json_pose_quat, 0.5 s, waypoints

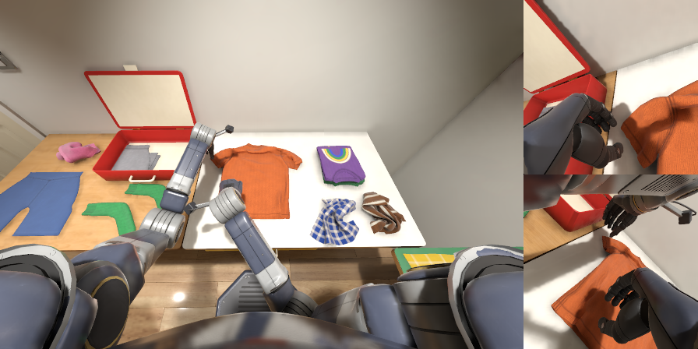R 406 120 844, 4 0 -100, 98 20 4, 26, tips 15 26 124, 21 68 125, 4 67 125, -12 68 122, -28 70 109. L 648 238 830, 0 0 -100, -86 -51 0, 26, tips 15 -26 125, 21 -68 126, 4 -67 125, -12 -68 121, -28 -70 109. Base. Head 0 54. Camera 106 2 1430, 58 0 -81, 0 -100 0
{"right": {"position": [0.406, 0.120, 0.844], "rotation": [0.017, 0.634, 0.773, 0.015], "gripper": 0.026, "thumb": [0.015, 0.026, 0.124], "index": [0.021, 0.068, 0.125], "middle": [0.004, 0.067, 0.125], "ring": [-0.012, 0.068, 0.122], "little": [-0.028, 0.070, 0.109]}, "left": {"position": [0.648, 0.238, 0.830], "rotation": [0.001, 0.870, -0.493, 0.002], "gripper": 0.026, "thumb": [0.015, -0.026, 0.125], "index": [0.021, -0.068, 0.126], "middle": [0.004, -0.067, 0.125], "ring": [-0.012, -0.068, 0.121], "little": [-0.028, -0.070, 0.109]}, "base": [0.000, 0.000, 0.000], "head": [0.001, 0.950]}

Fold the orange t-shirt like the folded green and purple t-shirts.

{"right": {"position": [0.393, 0.177, 0.803], "rotation": [0.002, 0.671, 0.742, 0.000], "middle": [0.004, 0.068, 0.126], "ring": [-0.013, 0.068, 0.122]}, "left": {"position": [0.654, 0.231, 0.801], "rotation": [0.000, 0.897, -0.443, 0.003], "middle": [0.004, -0.068, 0.125], "ring": [-0.012, -0.069, 0.121], "little": [-0.028, -0.071, 0.109]}, "head": [0.003, 0.950]}
